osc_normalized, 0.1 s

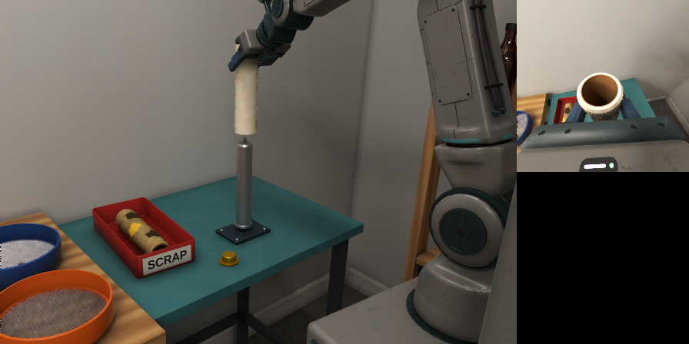R 707 2 446, 81 0 -58, 0 -100 -1, 54. Camera -271 608 603, 78 -52 -35, -55 -84 3

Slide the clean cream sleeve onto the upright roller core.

[-0.001, 0.000, -0.014, 0.000, 0.000, 0.000, 0.11]
